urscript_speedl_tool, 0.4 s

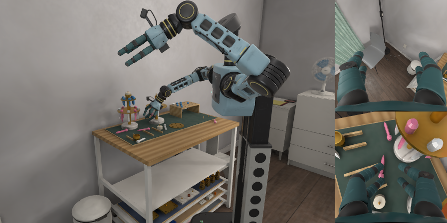R -145 500 1599, -59 81 -8, -34 -16 93, 29, tips 18 -23 131, 19 23 131, -19 22 131, -19 -23 131. L -123 39 774, -84 54 1, 1 0 100, 112, tips 19 66 131, 19 -66 131, -19 -66 131, -19 66 131. Base. Camera 606, 0 28 96, 100 0 0

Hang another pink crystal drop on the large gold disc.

speedl(in_tool([-0.028, -0.020, 0.024, 0.09, 0.15, 0.16]), a=5) # right
rq_move(189) # right
set_thumb([0.000, 0.000, 0.000]) # right
set_index([0.000, 0.000, 0.000]) # right
set_middle([0.000, 0.000, 0.000]) # right
set_ring([0.000, 0.000, 0.000]) # right
speedl(in_tool([0.000, 0.000, 0.000, 0.00, 0.00, 0.00]), a=5) # left
rq_move(0) # left
set_thumb([0.000, 0.000, 0.000]) # left
set_index([0.000, 0.000, 0.000]) # left
set_middle([0.000, 0.000, 0.000]) # left
set_ring([0.000, 0.000, 0.000]) # left
set_base([0.000, 0.000, 0.000])
